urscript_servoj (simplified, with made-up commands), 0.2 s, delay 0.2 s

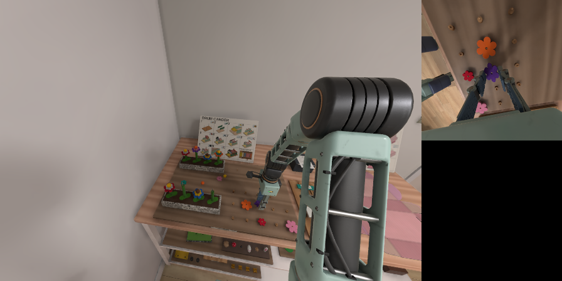R joints -4 30 -3 120 4 30 -100, 443 7 69, -1 1 -100, 99 13 -1, 34. Torso joints 387. Base. Camera 6 155 720, 79 19 -58, 24 -97 0
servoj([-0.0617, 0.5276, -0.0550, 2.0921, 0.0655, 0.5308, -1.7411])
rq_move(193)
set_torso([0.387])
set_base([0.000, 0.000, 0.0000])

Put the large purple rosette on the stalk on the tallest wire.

servoj([-0.2456, 0.3789, -0.0943, 2.0777, 0.0648, 0.6979, -1.4141])
rq_move(199)
